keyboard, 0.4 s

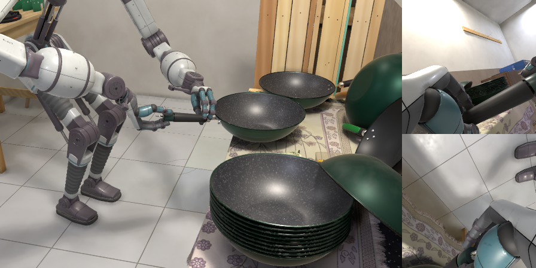R -119 677 1426, 92 20 33, -29 92 26, 27, tips 21 26 153, 30 73 155, 5 74 155. L 22 695 1482, 10 61 -79, -39 75 53, 23, tips 22 -37 153, 29 -80 155, 6 -80 154. Base. Camera 1347, 1 46 89, 100 -2 0

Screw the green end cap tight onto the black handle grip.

R> w1 i8 e1 j3 x15 L> x15
